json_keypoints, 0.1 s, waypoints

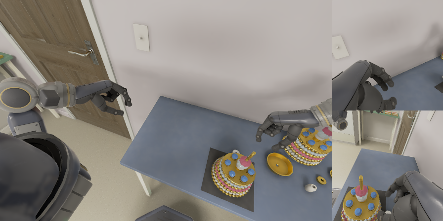R 431 -192 204, -40 12 -91, 29 96 0, 19, tips 15 23 124, 16 70 125, 6 44 73, -10 40 65, -22 39 59. L 342 263 282, 17 -54 -82, -94 17 -30, 19, tips 15 -30 124, 24 -64 125, 6 -64 125, -10 -40 66, -21 -40 59. Base. Camera 106 29 627, 60 23 -76, 36 -93 0
{"right": {"points": [478.2, -206.4, 312.9, 425.2, -210.5, 203.6, 436.3, -173.5, 203.7], "thumb": [15.3, 23.1, 123.8], "index": [15.5, 70.0, 124.9], "middle": [6.3, 43.5, 73.1], "ring": [-9.8, 40.3, 64.9], "little": [-21.6, 39.4, 58.7]}, "left": {"points": [321.7, 327.8, 380.9, 323.6, 266.1, 276.2, 360.6, 259.5, 288.2], "thumb": [15.1, -29.6, 123.9], "index": [24.2, -63.8, 125.3], "middle": [5.9, -64.2, 125.0], "ring": [-9.7, -40.3, 65.8], "little": [-20.9, -39.5, 59.1]}, "base": [0.0, 0.0, 0.000]}

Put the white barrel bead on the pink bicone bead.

{"right": {"points": [476.2, -235.0, 299.0, 423.7, -233.8, 189.7, 436.5, -200.8, 189.7], "thumb": [15.3, 28.1, 123.1], "index": [15.4, 65.1, 124.2], "middle": [6.3, 43.6, 72.0], "ring": [-9.8, 40.4, 63.7], "little": [-21.4, 39.7, 57.8]}, "left": {"points": [320.8, 327.1, 381.5, 322.7, 265.5, 276.7, 359.9, 258.9, 288.7], "index": [24.2, -64.2, 125.4], "ring": [-9.7, -40.3, 65.9], "little": [-21.5, -39.5, 58.5]}, "base": [-0.3, -0.1, 0.000]}
